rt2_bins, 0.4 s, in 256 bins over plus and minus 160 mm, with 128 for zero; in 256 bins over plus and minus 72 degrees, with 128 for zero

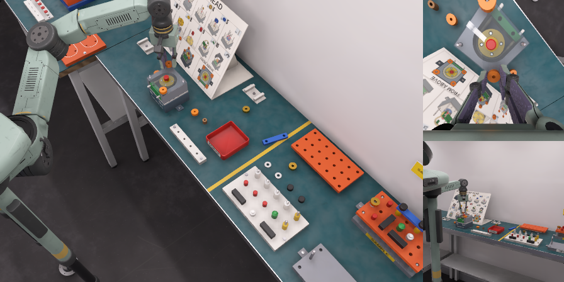R 777 -55 121, 0 0 -100, -41 91 0, 23. Base. Camera 48 -783 1144, 44 34 -83, 58 -82 -3

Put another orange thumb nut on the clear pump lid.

0 128 128 128 128 128 65 217 128 128 128
